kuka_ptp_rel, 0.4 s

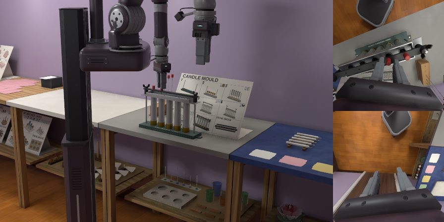R joints 40 23 -15 134 0 38 -15, 300 -388 469, 0 0 -100, 42 91 0, 47. L joints 45 8 76 93 21 2 -46, 230 356 231, 2 1 -100, -35 94 0, 26. Torso joints 963. Base. Camera 66 -1661 649, 9 96 -26, 100 -9 1

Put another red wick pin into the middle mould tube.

R: PTP_REL {A1 -0.20, A2 -0.08, A3 -0.27, A4 0.12, A5 -0.07, A6 0.21, A7 0.26}
L: PTP_REL {A1 5.62, A2 11.60, A3 -25.46, A4 12.55, A5 -4.84, A6 1.75, A7 -0.82}
SET_torso({t1 -1.0})
